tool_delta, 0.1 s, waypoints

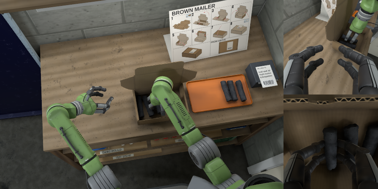R 76 1358 493, -1 100 9, -99 0 -17, 22, tips 18 -19 146, 18 19 146, -18 19 146, -18 -19 146. L -166 1197 465, 63 58 52, 63 0 -77, 35, tips 18 25 147, 18 -25 147, -18 -25 147, -18 26 146. Base. Camera 2204, -1 93 37, 100 1 0

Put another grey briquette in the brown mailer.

R501506502500500500486t500514495i500481492m500481492r500520492 L500500501499500501499t500500500i500500500m500499500r500501500 B500499500
